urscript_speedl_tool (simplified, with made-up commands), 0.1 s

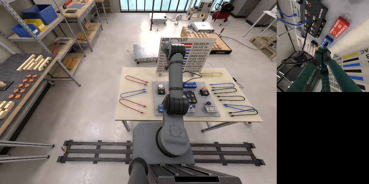R 399 647 620, 59 78 -21, -75 62 22, 6. Base. Head 0 57. Camera 841, 0 84 54, 100 0 0

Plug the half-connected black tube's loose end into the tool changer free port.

speedl(in_tool([-0.010, 0.081, 0.114, 0.02, 0.00, 0.05]), a=5)
rq_move(255)
set_base([0.000, 0.000, 0.00])
set_head([0.00, 0.00])
